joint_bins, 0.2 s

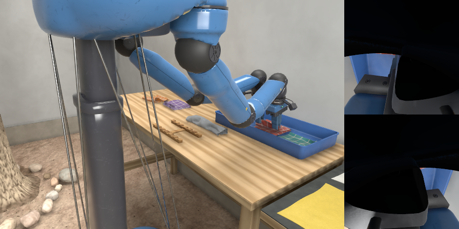R joints -14 43 68 -2 -99 -79, 694 -69 47, 21 2 -98, 98 4 21, 7. L joints -18 45 64 -3 -97 -71, 694 28 47, 21 -1 -98, -98 -3 -21, 10. Torso joints 562. Base. Camera -331 -733 478, 52 79 -32, 84 -54 1

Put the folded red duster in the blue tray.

128 125 130 129 128 128 13 128 125 130 129 128 128 17 128 128 128 128
